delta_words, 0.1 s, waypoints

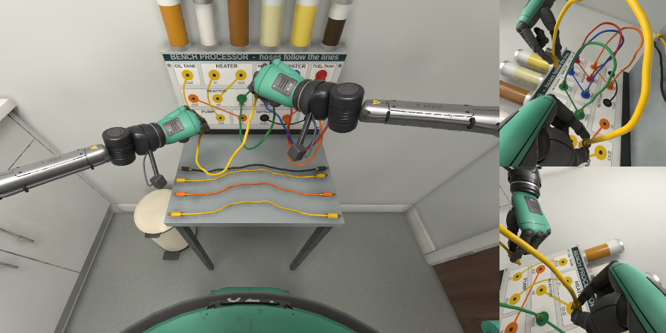R 22 301 441, -21 64 74, -83 -52 21, 1, tips 15 36 125, 16 58 126, 7 45 63, -10 43 56, -22 42 51. L -135 421 440, 21 71 68, -84 48 -24, 0, tips 6 -35 124, 16 -55 125, 6 -45 63, -10 -43 56, -22 -42 51. Base. Head 0 50. Camera 578, 0 80 59, 100 0 0

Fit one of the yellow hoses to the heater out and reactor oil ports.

R left 15 down 2 away 22 tipaway 1 ccw 5 tipleft 1 close 1t501520492i504481493m500500500r500500500l501499501 L right 6 down 5 away 19 tipaway 2 cw 5 tipright 2 close 1t508482494i503517493m500500500r500500500l501500501 B500500500
